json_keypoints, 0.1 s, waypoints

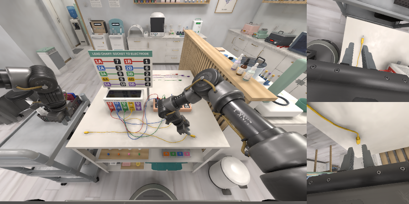R 476 -235 65, -7 -61 -79, 99 -12 0, 21. L 463 489 206, 0 26 -97, 100 1 0, 21. Base. Head 0 45. Camera 131 0 693, 71 0 -71, 0 -100 0
{"right": {"points": [484.9, -161.6, 158.9, 456.1, -232.8, 64.5, 496.8, -237.6, 64.6]}, "left": {"points": [462.6, 457.5, 322.2, 483.2, 489.0, 206.5, 442.1, 488.7, 206.4]}, "base": [0.0, 0.0, 0.000], "head": [0.000, 0.787]}

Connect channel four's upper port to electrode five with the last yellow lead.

{"right": {"points": [490.8, -160.3, 157.1, 458.4, -232.2, 64.4, 498.8, -238.6, 64.3]}, "left": {"points": [477.5, 440.4, 283.7, 498.3, 471.2, 167.8, 457.3, 470.9, 167.6]}, "base": [0.0, 0.0, -0.001], "head": [0.002, 0.786]}
